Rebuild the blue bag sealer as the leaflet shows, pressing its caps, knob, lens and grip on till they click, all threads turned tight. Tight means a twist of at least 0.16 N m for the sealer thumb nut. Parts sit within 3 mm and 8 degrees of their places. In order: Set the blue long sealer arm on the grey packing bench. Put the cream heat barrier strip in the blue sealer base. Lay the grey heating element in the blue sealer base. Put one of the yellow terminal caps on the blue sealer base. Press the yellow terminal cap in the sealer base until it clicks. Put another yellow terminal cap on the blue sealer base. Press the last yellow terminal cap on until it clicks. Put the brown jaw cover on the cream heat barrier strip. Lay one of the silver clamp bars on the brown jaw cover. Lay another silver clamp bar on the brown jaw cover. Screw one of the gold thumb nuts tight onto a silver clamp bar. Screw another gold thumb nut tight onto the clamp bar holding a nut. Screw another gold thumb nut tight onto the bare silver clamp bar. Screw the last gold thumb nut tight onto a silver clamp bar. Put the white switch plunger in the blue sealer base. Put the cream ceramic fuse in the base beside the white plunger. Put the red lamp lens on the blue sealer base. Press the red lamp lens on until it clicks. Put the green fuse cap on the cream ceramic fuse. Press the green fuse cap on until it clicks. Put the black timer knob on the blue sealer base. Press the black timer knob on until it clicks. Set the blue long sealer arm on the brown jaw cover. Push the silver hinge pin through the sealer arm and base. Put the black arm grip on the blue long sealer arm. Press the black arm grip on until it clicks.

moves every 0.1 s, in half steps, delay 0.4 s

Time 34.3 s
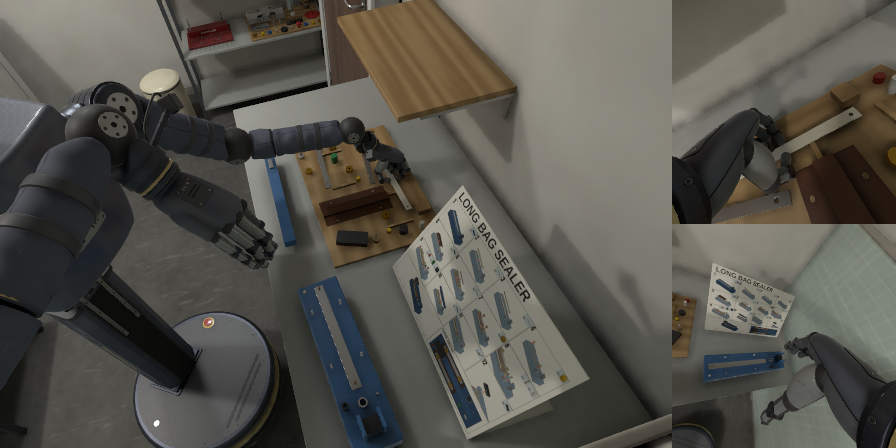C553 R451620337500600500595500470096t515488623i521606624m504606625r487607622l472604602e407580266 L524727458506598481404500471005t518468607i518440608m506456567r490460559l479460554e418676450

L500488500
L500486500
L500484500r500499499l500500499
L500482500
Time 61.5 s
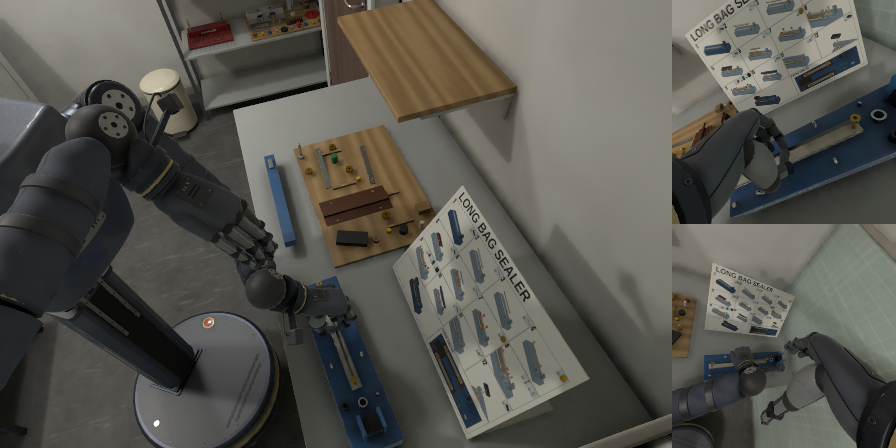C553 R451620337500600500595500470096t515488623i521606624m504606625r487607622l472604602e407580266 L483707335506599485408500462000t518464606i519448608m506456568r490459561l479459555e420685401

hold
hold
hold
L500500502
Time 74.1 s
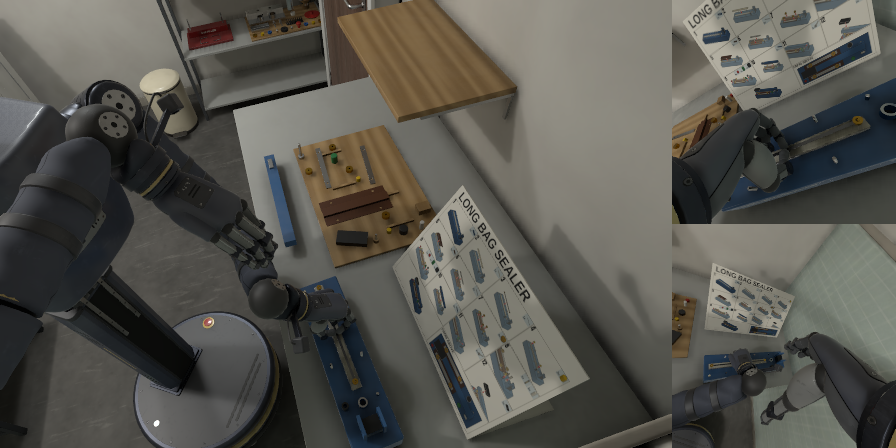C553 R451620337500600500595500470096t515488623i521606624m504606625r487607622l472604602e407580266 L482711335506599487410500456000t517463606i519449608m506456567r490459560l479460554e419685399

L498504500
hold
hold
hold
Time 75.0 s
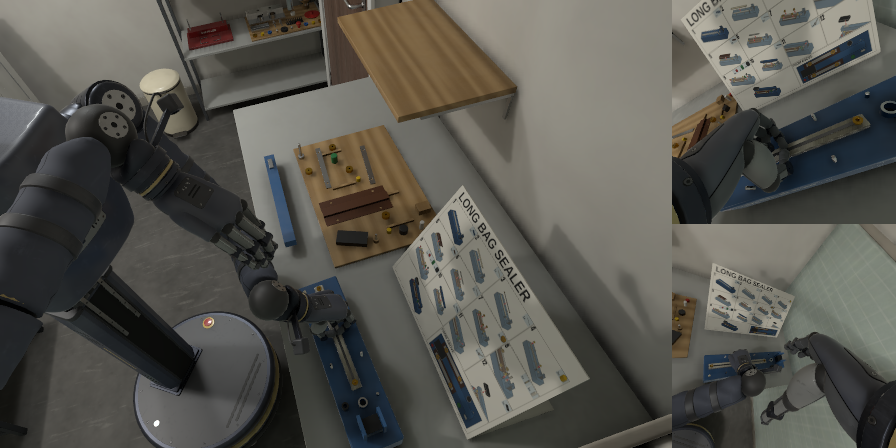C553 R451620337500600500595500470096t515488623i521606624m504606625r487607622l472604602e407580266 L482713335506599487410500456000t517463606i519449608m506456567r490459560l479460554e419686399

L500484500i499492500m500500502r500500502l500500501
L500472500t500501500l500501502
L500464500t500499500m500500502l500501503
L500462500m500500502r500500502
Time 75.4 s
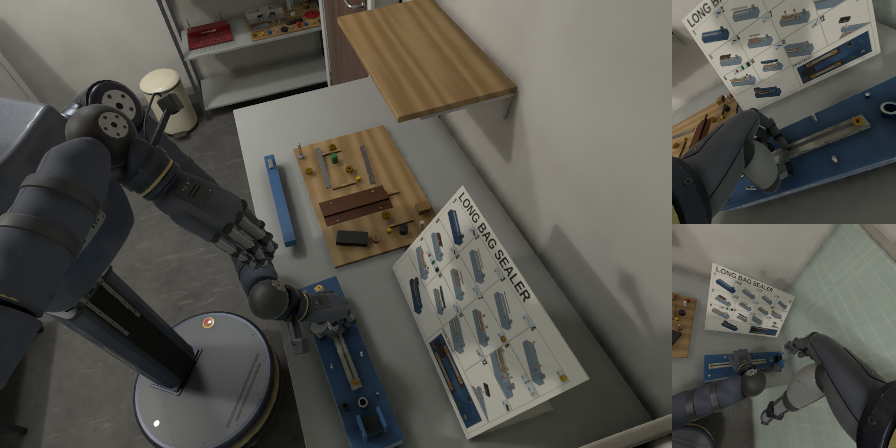C553 R451620337500600500595500470096t515488623i521606624m504606625r487607622l472604602e407580266 L482712335506599487410500456000t517465606i519447608m506456568r490459560l479460554e419686399

L500466500i500500499m500500502
L500478500m500500502r500500502l501500502
Lm500500502r500500502
Lm500500502
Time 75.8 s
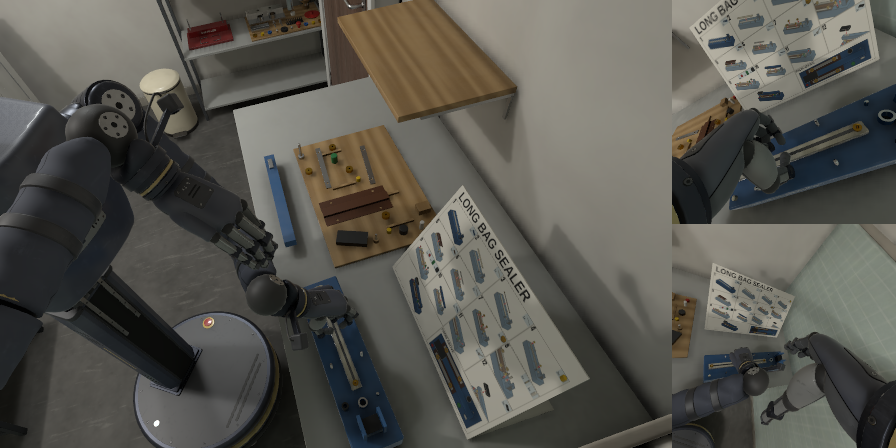C553 R451620337500600500595500470096t515488623i521606624m504606625r487607622l472604602e407580266 L482705335506599487410500456005t517467606i518439608m506456570r490459562l478461557e421684398

Lm500500502r500501501l500500501
Lr500501501
Lt501503504i499496506
Lt501515514i497482515
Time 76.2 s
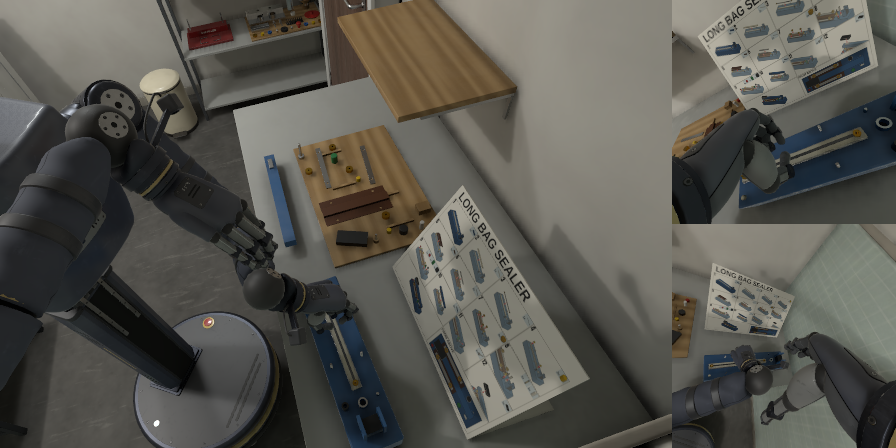C553 R451620337500600500595500470096t515488623i521606624m504606625r487607622l472604602e407580266 L482702335506599487410500456004t517467606i518439608m506456573r490459565l479461559e421684397

Lt501528518i497466516
Lt500538512i498466509
Lt498530503i500475500
Lt497516498
Lt498506498
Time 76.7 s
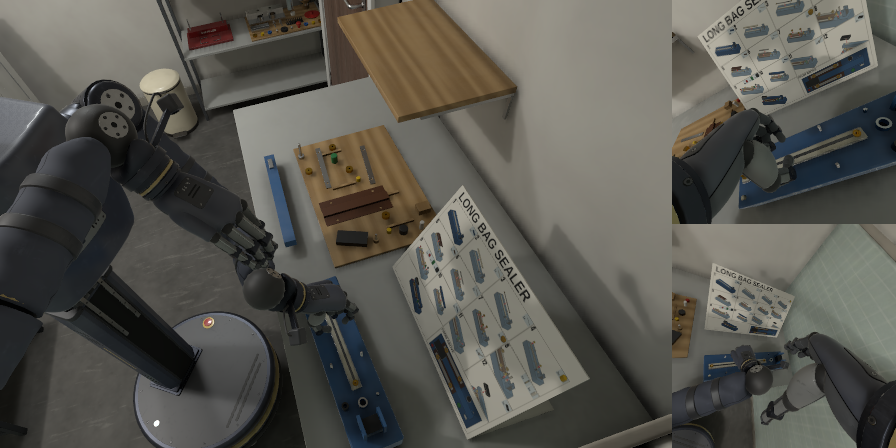C553 R451620337500600500595500470096t515488623i521606624m504606625r487607622l472604602e407580266 L482702335506599487410500456029t518482620i515419623m506456574r490460566l479461560e421684397

hold
hold
hold
hold
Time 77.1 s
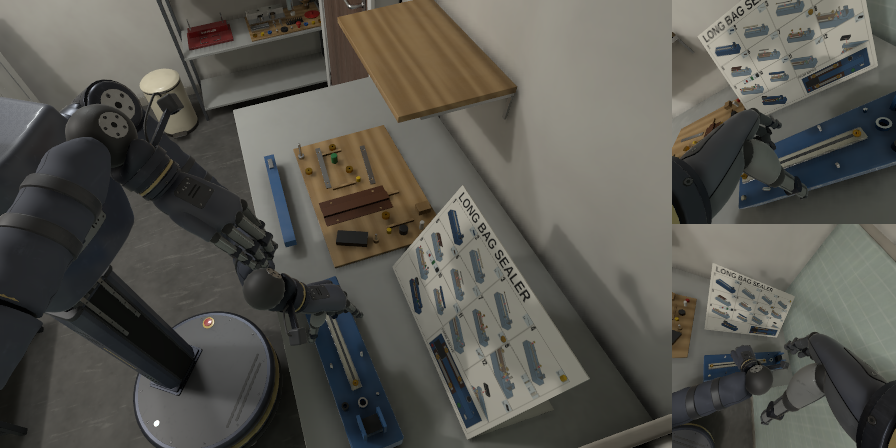C553 R451620337500600500595500470096t515488623i521606624m504606625r487607622l472604602e407580266 L482702335506599487410500456070t516511623i515397624m506456574r490460566l479461560e421684397

hold
L500488508500502500500t500494502i500503501
L504476521500504502500t500483502i500511501
L507476542499508504500t500483501i500512500e514498538
L511486564501512504500i500510500e512502560
L514498585501514504500t500490500i500510500e502506578
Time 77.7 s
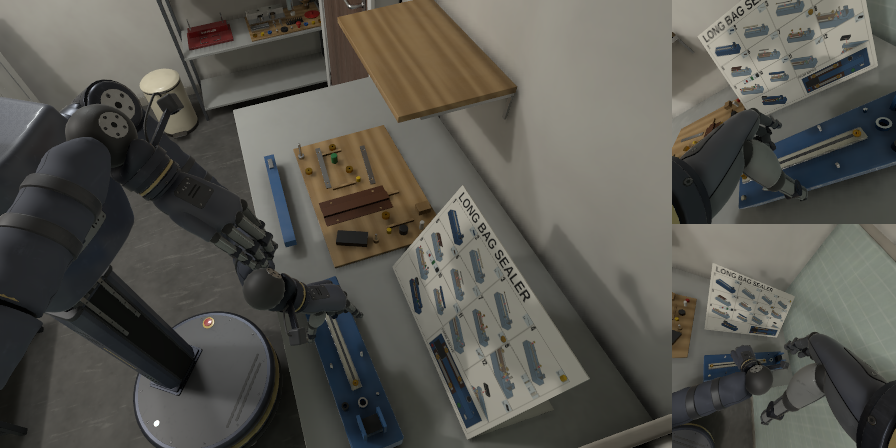C553 R451620337500600500595500470096t515488623i521606624m504606625r487607622l472604602e407580266 L482702335506599487410500456071t515512623i515397625m506456574r490460566l479461560e422684398

L516506598502516502500t500486500i500512500e493504591
L515510601503518503500t500487500i500510500e487502597
L513512601503518503500t500490500i500511500e485498597
L513514601503518503500t500492500i500512500e481494596
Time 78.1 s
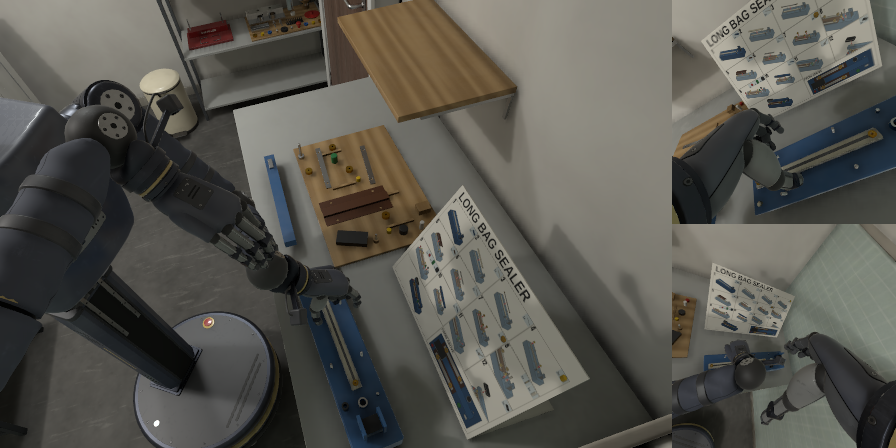C553 R451620337500600500595500470096t515488623i521606624m504606625r487607622l472604602e407580266 L484698346503599487407497462046t516494624i515411626m506456574r490460566l479461560e424684409

L515514601504516501500t500495500i500504500e477488595
L515514601502516500500t500489498i501512497m500500499r500500499l500500499e474482595
L513514601502516500500t500499500i500504500m500500501r500500501l500499500e472476592
L513514601504516501500t500492498i501510498m500501500r499500500l500500499
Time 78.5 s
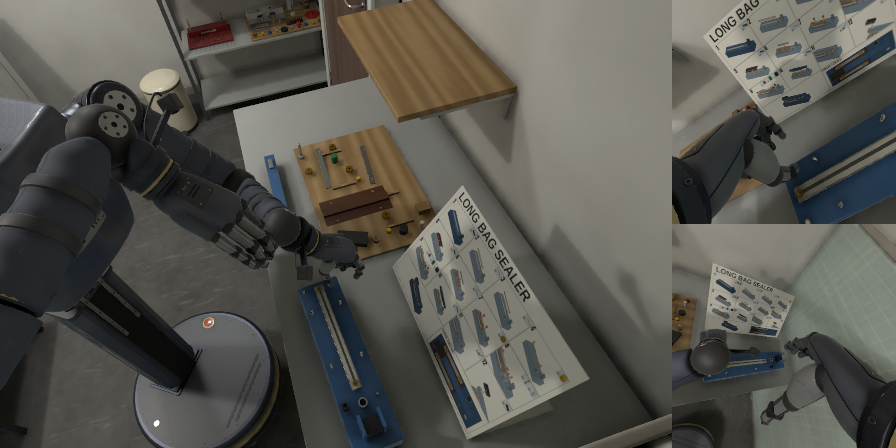C553 R451620337500600500595500470096t515488623i521606624m504606625r487607622l472604602e407580266 L487700367499599489403496474024t515480625i515425626m506456574r490460566l479461560e420684430

L513512601504516501500t502477492i503522492m500500498r500500498l500500498
L513514601504516499500t500495499i500504499m500499500r500500499l501500500
L513514601504516499500t499509503i498489503m500500501r500500501l500500501
L511514601502514498500t499513504m500500502
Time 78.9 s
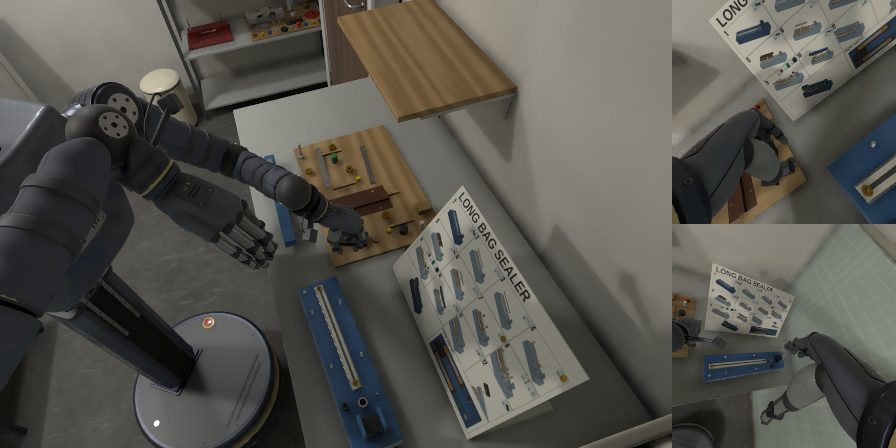C553 R451620337500600500595500470096t515488623i521606624m504606625r487607622l472604602e407580266 L490703389497600491401496486012t515473624i516435625m506456574r490460566l479461559e415679449

L511512601502514498500
L511512601504514499500
L511512601504514499500
L509514600502512498500
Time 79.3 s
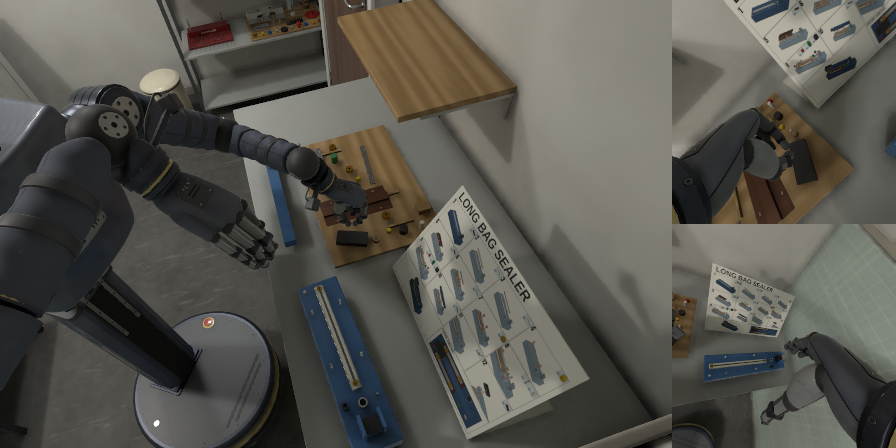C553 R451620337500600500595500470096t515488623i521606624m504606625r487607622l472604602e407580266 L493706411497600495400496498007t515469624i516438624m506456574r490460565l479461559e407670465

L509514600502510498500
L507516600503510497500
L506518595503510497500
L505520581503508497500
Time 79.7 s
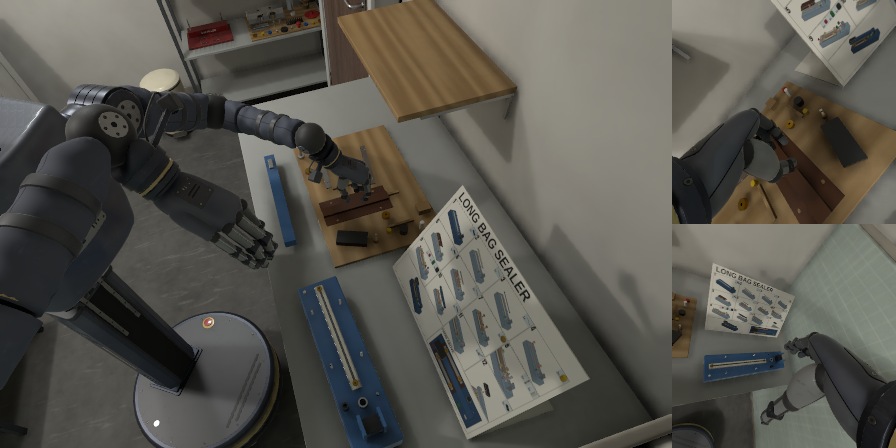C553 R451620337500600500595500470096t515488623i521606624m504606625r487607622l472604602e407580266 L496709433497600497400497509013t515473624i515433625m506456575r490460566l478461560e402660477

L505522564
L501524541502502498500
L499524522
L498516508
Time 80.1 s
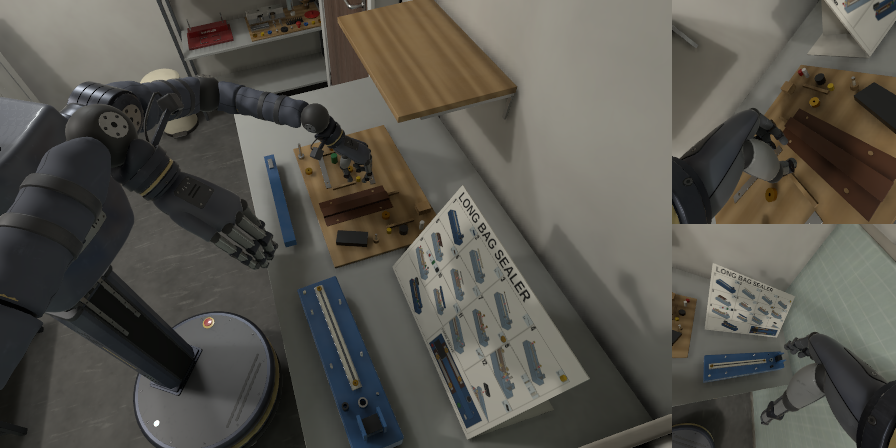C553 R451620337500600500595500470096t515488623i521606624m504606625r487607622l472604602e407580266 L497712453499600499401499516013t515473624i515433625m506456575r490460566l478461560e398653482

hold
hold
hold
hold
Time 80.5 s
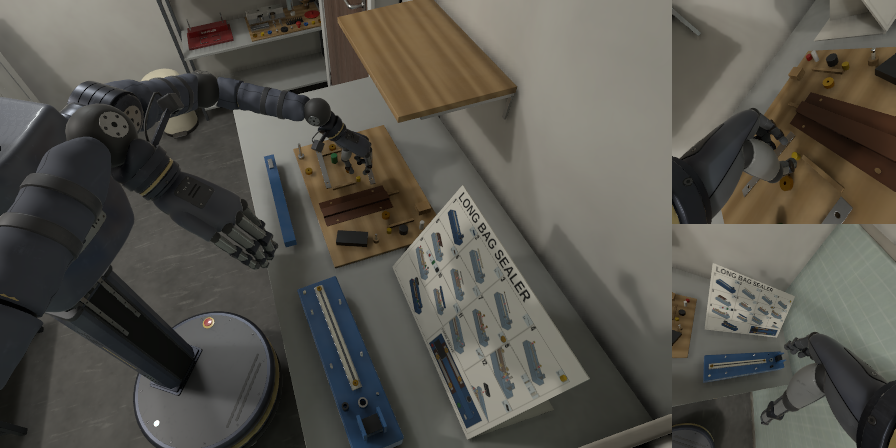C553 R451620337500600500595500470096t515488623i521606624m504606625r487607622l472604602e407580266 L498717462500600500402500517013t515473624i515433625m506456575r490460566l478461560e397654482

L500506500
L502514500
L502522500
L500526500
L498524500
L500514500
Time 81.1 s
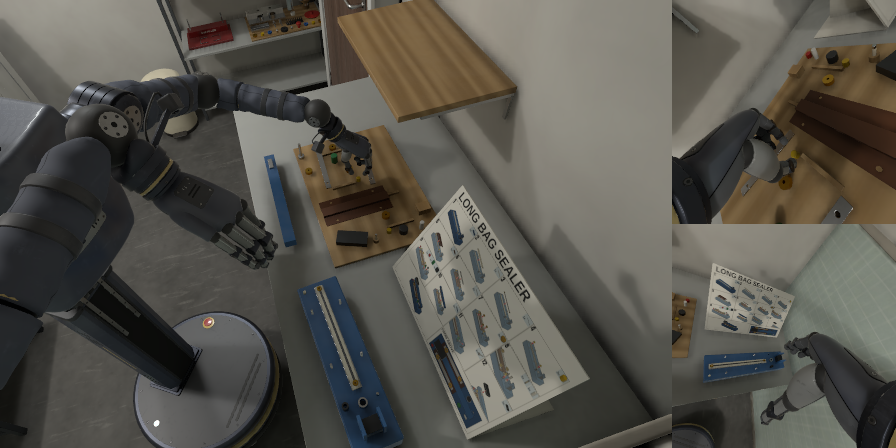C553 R451620337500600500595500470096t515488623i521606624m504606625r487607622l472604602e407580266 L498718461500600500402500517013t515473624i515433625m506456575r490460566l478461560e398654482

L500506500
hold
hold
hold
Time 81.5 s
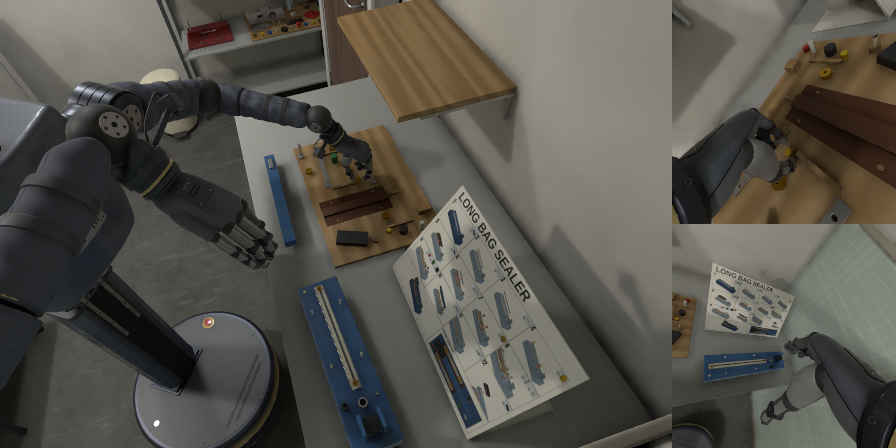C553 R451620337500600500595500470096t515488623i521606624m504606625r487607622l472604602e407580266 L498723462500600500402500517013t515473624i515433625m506456575r490460566l478461560e398657480

Lt500494500i500504500
hold
Lt500494500i500505500
Lt500495500i501505500
Lt500496500i501505500
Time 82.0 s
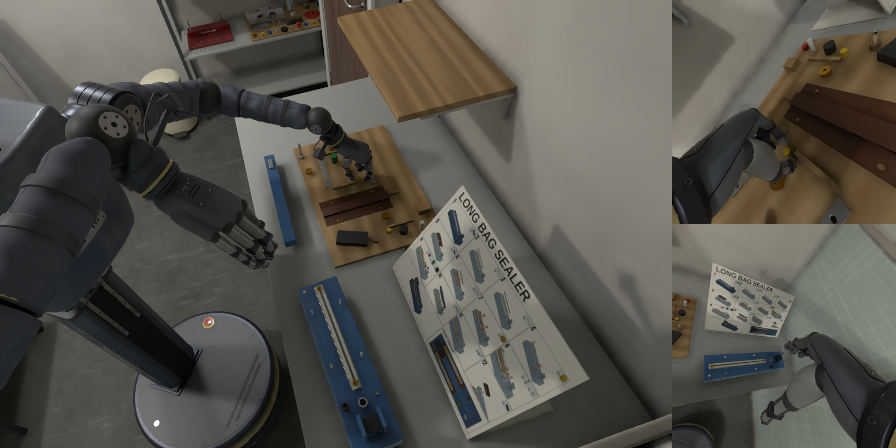C553 R451620337500600500595500470096t515488623i521606624m504606625r487607622l472604602e407580266 L498724462500600500402500517013t515473624i515433625m506456575r490460566l478461560e398657480

Lt500495500i501505500
Lt500497499i500503499
L500500500t501493497i501507497m500500498r500500498l501500498
Lt501489496i501511496m500500497r500500497
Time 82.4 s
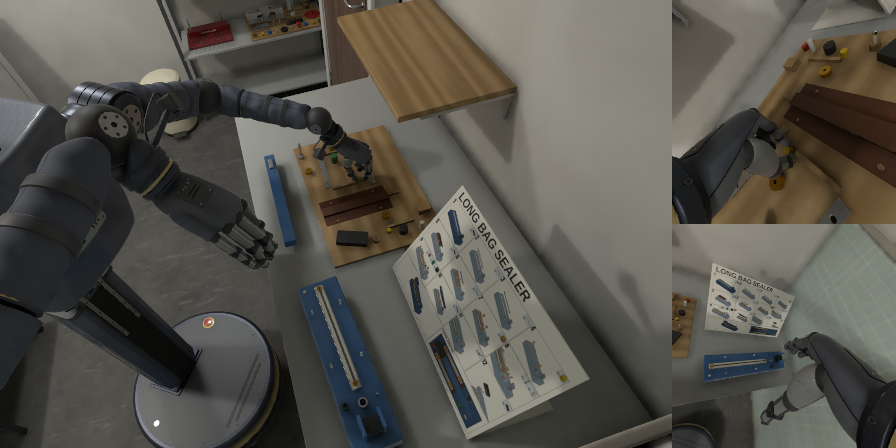C553 R451620337500600500595500470096t515488623i521606624m504606625r487607622l472604602e407580266 L498724462500600500402500517003t515466625i516439626m506456575r490460566l478461560e398657480

Lt501492498i501507498m500500497r500500497l501499497
Lt501495499i501505499m500500497r500500497
Lm500500497r500500497l500500498
Lt500495498m500500497r500500497l500500498
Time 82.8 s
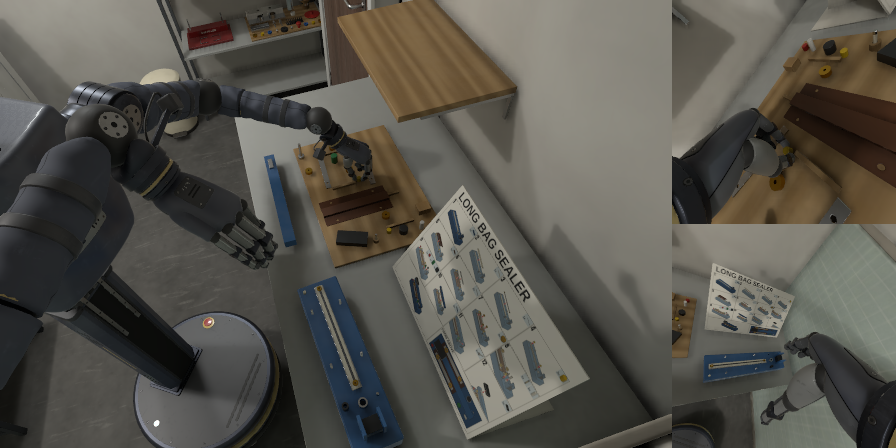C553 R451620337500600500595500470096t515488623i521606624m504606625r487607622l472604602e407580266 L498724462500600500402500517001t515464624i516441625m506456573r490460564l479461558e398657480

Lm500500497l500500498
hold
L500494500m500500497r500499499l500499498
L500484500
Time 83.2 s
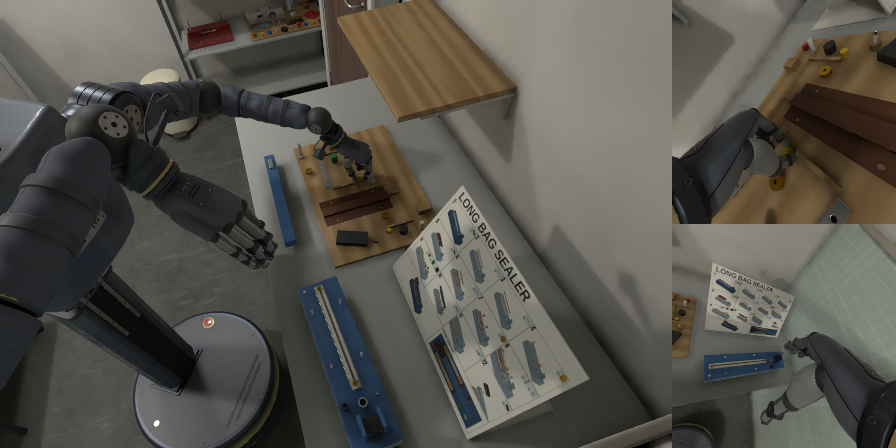C553 R451620337500600500595500470096t515488623i521606624m504606625r487607622l472604602e407580266 L498724462500600500402500517001t516465624i516441626m506456569r490460561l479460555e398657480

L498474489
L496466472500504500500r500499499
L491464449500508502500
L485470425500512502500
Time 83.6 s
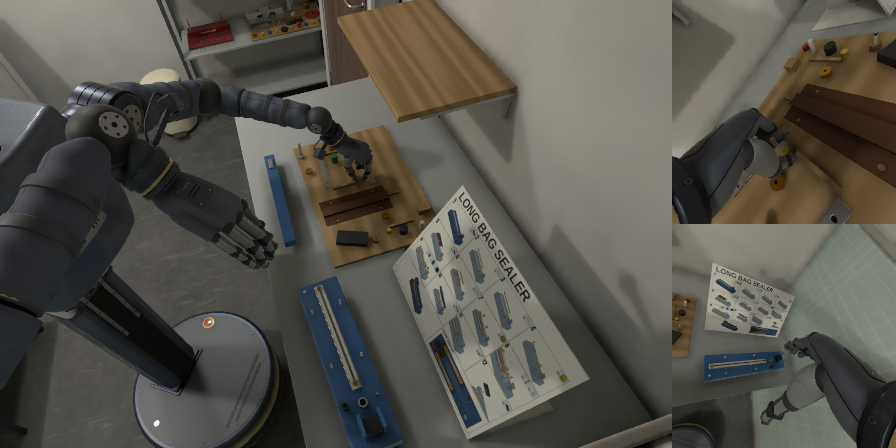C553 R451620337500600500595500470096t515488623i521606624m504606625r487607622l472604602e407580266 L498722462500600500402500517001t515465624i516441625m507456566r490459559l478459553e398656480

L481478408500514502500
L479484399500514502500
L478486395500516502500t501493498i500506498
L476486395500516500500i501507497m500499499r500499499
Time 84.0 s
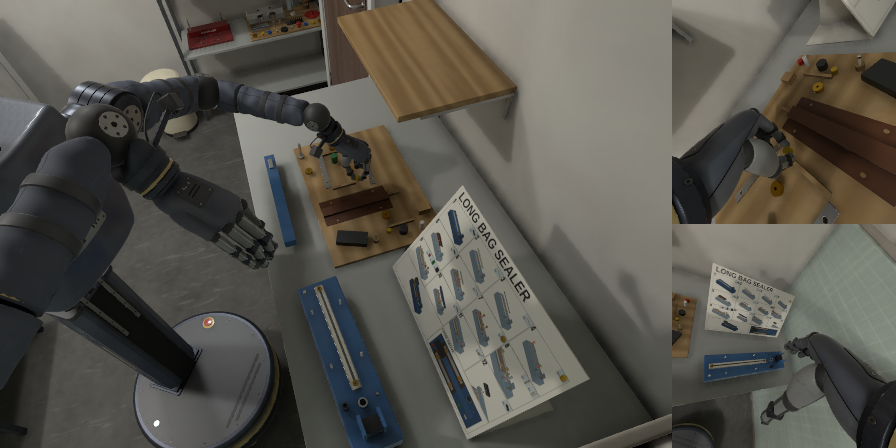C553 R451620337500600500595500470096t515488623i521606624m504606625r487607622l472604602e407580266 L496715452499600500403499522001t515465624i516441625m507456565r490458558l478459553e398654481

L475484396500516500500t501492498m500499498l500499499
L473484398500516500500i501507498r499499498
L473484398500516500500t501490497i501508497
L473484398500516500500i501509497m500500499l500500499
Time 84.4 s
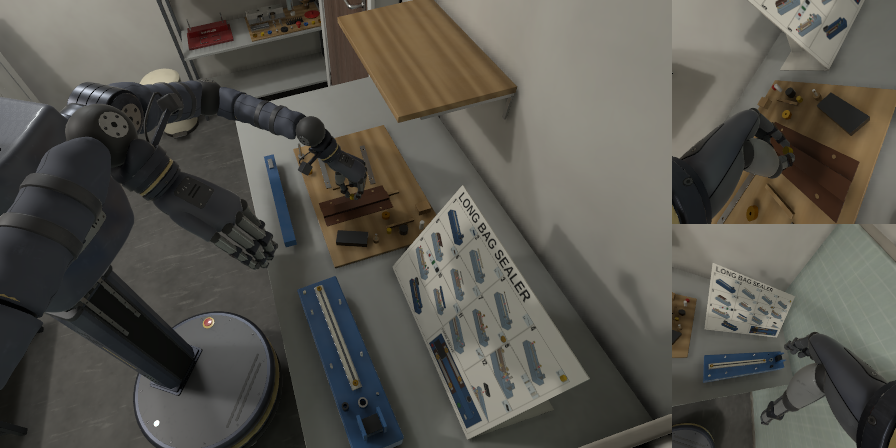C553 R451620337500600500595500470096t515488623i521606624m504606625r487607622l472604602e407580266 L491712430499600500406499533001t515465624i516441625m507456565r490458558l478459553e400659478

L473482398498516502500
L473480398498516502500
L470478400498516500500
L470478400498516500500t502491497
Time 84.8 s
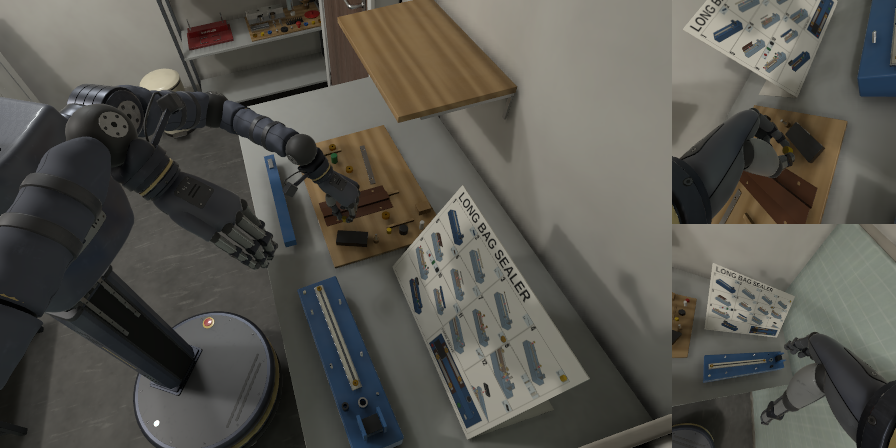C553 R451620337500600500595500470096t515488623i521606624m504606625r487607622l472604602e407580266 L486709408499600501410499544001t515464624i516441625m507455563r489457556l478458551e405665472

L470478402500514500500
L470478402500514500500
L472480410498514498500
L475488425498512498500
